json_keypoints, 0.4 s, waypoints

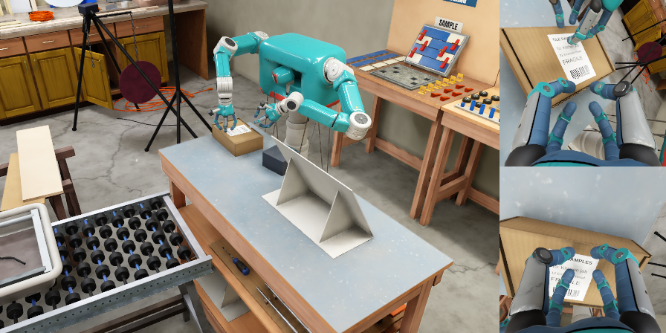R 523 25 90, -1 -1 -100, -67 -74 1, 40, tips 0 -23 124, 23 0 123, 0 30 127, -26 0 125. L 407 125 127, 29 -74 -61, 15 -59 79, 31, tips 0 22 123, 22 0 123, 0 -22 123, -21 0 123. Base. Camera 1669 1507 1067, -55 -63 -54, -75 66 0
{"right": {"points": [524.0, 25.9, 209.9, 543.4, 47.3, 89.6, 503.3, 3.2, 90.1], "thumb": [0.0, -23.2, 123.6], "index": [23.1, 0.0, 123.2], "middle": [0.0, 29.7, 126.8], "ring": [-26.1, 0.0, 125.1]}, "left": {"points": [372.5, 214.1, 200.2, 410.7, 110.2, 147.5, 403.1, 140.1, 107.3], "thumb": [0.0, 22.1, 122.9], "index": [22.0, 0.0, 122.9], "middle": [0.0, -22.0, 123.3], "ring": [-21.4, 0.0, 123.0]}, "base": [0.0, 0.0, 0.000]}

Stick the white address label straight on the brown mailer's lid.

{"right": {"points": [452.6, 51.8, 210.7, 473.5, 67.4, 90.5, 430.3, 35.2, 90.9], "thumb": [0.0, -24.5, 124.1], "index": [23.5, 0.0, 123.3], "middle": [0.0, 23.7, 122.8], "ring": [-23.4, 0.0, 123.5]}, "left": {"points": [357.6, 291.6, 227.1, 396.8, 187.6, 175.2, 389.3, 217.3, 134.9], "thumb": [0.0, 22.7, 122.5], "index": [22.6, 0.0, 123.0], "middle": [0.0, -21.2, 122.6], "ring": [-21.8, 0.0, 122.7]}, "base": [0.3, 0.0, -0.001]}
